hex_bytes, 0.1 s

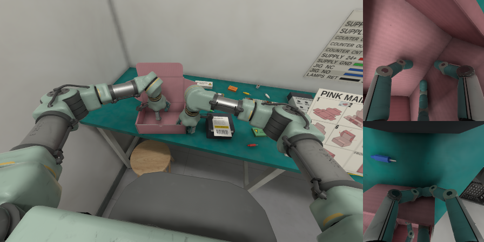R 24 552 424, -12 98 18, -52 9 -85, 3, tips 0 -8 142, 6 0 139, -13 7 144. L -118 547 527, 1 96 27, -86 -13 49, 51, tips 0 34 146, 29 -17 147, -29 -17 147. Base. Head 9 49. Camera 1375, 0 76 65, 100 0 0

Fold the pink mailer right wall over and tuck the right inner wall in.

8107D68047FB7FF7EEDA18008008008008008008008008007DD7E27F77FC80C7DBA19800800800800800800800800800800800800800800
